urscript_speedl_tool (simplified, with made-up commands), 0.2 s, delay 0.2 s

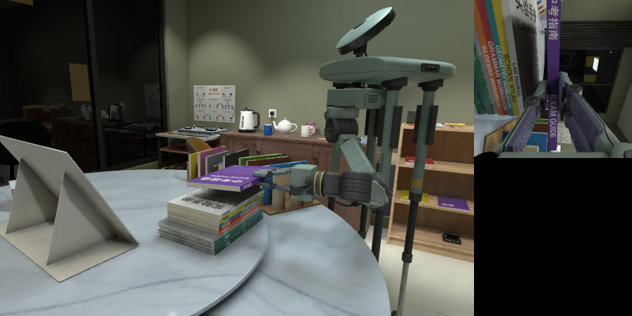R 71 226 800, -85 7 52, -5 -100 4, 14. Base. Camera 379, 0 21 98, 100 -1 0

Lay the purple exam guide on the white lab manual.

speedl(in_tool([0.060, -0.089, 0.011, -0.06, -0.01, 0.00]), a=5)
rq_move(255)
set_base([0.000, 0.000, 0.00])
